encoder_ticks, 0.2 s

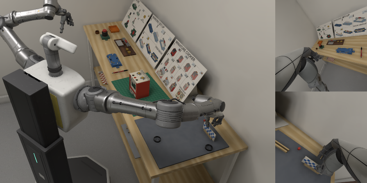R joints 87 108 -112 86 -91 35 -146, 516 -683 93, -1 1 -100, 84 -55 -1, 22, tips 15 32 135, 25 70 136, 7 70 136, -11 44 71. L joints 66 102 -24 136 94 -96 74, 465 378 379, 0 0 -100, -95 -32 0, 104, tips 9 10 133, 25 -112 135, 6 -113 135, -11 -113 131. Torso joints 624. Base. Camera -575 -926 1148, 64 44 -63, 59 -81 3
3042,3280,778,3029,1017,2450,388,22,15,32,135,25,70,136,7,70,136,-11,44,71,2805,3207,1772,3601,3120,956,2892,104,9,10,133,25,-112,135,6,-113,135,-11,-113,131,624,0,0,2048

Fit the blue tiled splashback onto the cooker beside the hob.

3036,3279,775,3023,1021,2440,382,22,16,32,135,25,70,136,7,70,136,-11,43,71,2805,3207,1772,3601,3120,956,2892,104,9,10,133,25,-112,135,6,-113,135,-11,-113,131,624,0,0,2048
